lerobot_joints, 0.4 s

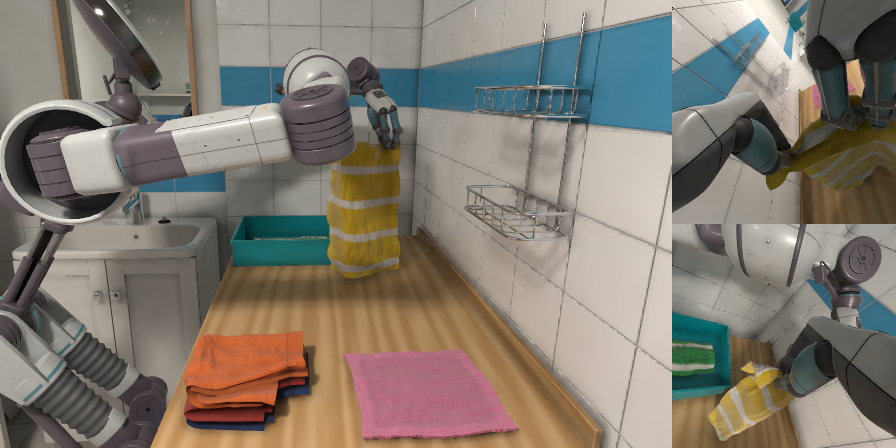R joints 128 24 -77 110 -113 70 -139, 683 161 410, 23 6 -97, 66 72 20, 0, tips 21 42 154, 29 62 155, 5 63 154. L joints 116 42 -61 82 108 -76 -42, 826 148 406, 18 -13 -98, -16 97 -16, 2, tips 18 -40 153, 26 -61 154, 6 -64 155. Torso joints 414. Base. Camera 365 -1188 543, 22 94 -26, 97 -22 1
{"right_j1.pos": 128.4, "right_j2.pos": 24.3, "right_j3.pos": -76.5, "right_j4.pos": 109.6, "right_j5.pos": -112.8, "right_j6.pos": 70.1, "right_j7.pos": -139.1, "right_grip.pos": 0, "right_thumb_x.pos": 21.4, "right_thumb_y.pos": 41.7, "right_thumb_z.pos": 154.1, "right_index_x.pos": 29.3, "right_index_y.pos": 61.9, "right_index_z.pos": 154.5, "right_middle_x.pos": 5.2, "right_middle_y.pos": 62.7, "right_middle_z.pos": 153.8, "left_j1.pos": 116.2, "left_j2.pos": 42.0, "left_j3.pos": -60.6, "left_j4.pos": 82.1, "left_j5.pos": 107.5, "left_j6.pos": -76.1, "left_j7.pos": -41.9, "left_grip.pos": 2, "left_thumb_x.pos": 17.9, "left_thumb_y.pos": -40.2, "left_thumb_z.pos": 153.5, "left_index_x.pos": 25.8, "left_index_y.pos": -61.2, "left_index_z.pos": 154.1, "left_middle_x.pos": 5.8, "left_middle_y.pos": -63.6, "left_middle_z.pos": 154.5, "t1.pos": 413.6, "forward.pos": 0.0, "left.pos": 0.0, "turn_left.pos": 0.0}

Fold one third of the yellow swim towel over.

{"right_j1.pos": 131.4, "right_j2.pos": 24.0, "right_j3.pos": -74.4, "right_j4.pos": 111.9, "right_j5.pos": -110.7, "right_j6.pos": 73.2, "right_j7.pos": -136.3, "right_grip.pos": 0, "right_thumb_x.pos": 24.5, "right_thumb_y.pos": 72.4, "right_thumb_z.pos": 143.1, "right_index_x.pos": 28.5, "right_index_y.pos": 43.1, "right_index_z.pos": 147.1, "right_middle_x.pos": 6.0, "right_middle_y.pos": 56.4, "right_middle_z.pos": 150.6, "left_j1.pos": 117.8, "left_j2.pos": 43.8, "left_j3.pos": -58.7, "left_j4.pos": 85.8, "left_j5.pos": 108.7, "left_j6.pos": -77.8, "left_j7.pos": -37.9, "left_grip.pos": 0, "left_thumb_x.pos": 24.0, "left_thumb_y.pos": -69.6, "left_thumb_z.pos": 143.5, "left_index_x.pos": 28.9, "left_index_y.pos": -43.0, "left_index_z.pos": 147.0, "left_middle_x.pos": 6.9, "left_middle_y.pos": -55.8, "left_middle_z.pos": 150.5, "t1.pos": 413.6, "forward.pos": -0.1, "left.pos": 0.0, "turn_left.pos": 0.0}
